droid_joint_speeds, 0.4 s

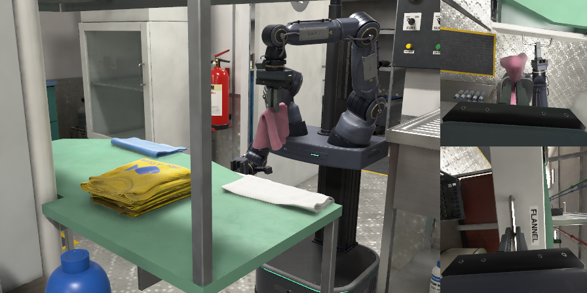R joints -42 88 -37 97 19 -67 -72, 631 -3 758, 97 22 -12, 13 0 99, 10. L joints -14 36 13 67 -26 87 29, 531 105 1018, 0 0 -100, 2 -100 0, 9. Torso joints 436. Base. Camera 1702 925 1267, -72 -65 -26, -67 75 0

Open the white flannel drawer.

[-0.03, 0.00, 0.02, 0.08, 0.02, -0.06, 0.00, 0.95, 0.00, 0.00, 0.00, 0.00, 0.00, 0.00, 0.00, 0.95, 0.000, 0.000, 0.000, 0.000]
